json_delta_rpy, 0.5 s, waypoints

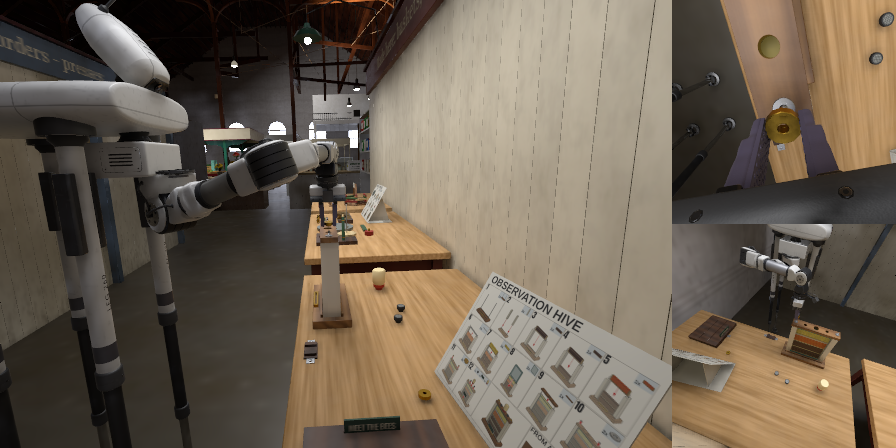R 652 185 355, 0 10 -100, 100 0 0, 27. Base. Camera 635 -914 560, 4 98 -19, 100 -4 -3

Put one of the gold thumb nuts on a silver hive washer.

{"arm": {"position": {"x": 0.0, "y": 0.1, "z": -12.7}, "grip": 0.00}, "base": {"forward": 0.1, "left": 0.0, "turn_left": 0.0}}
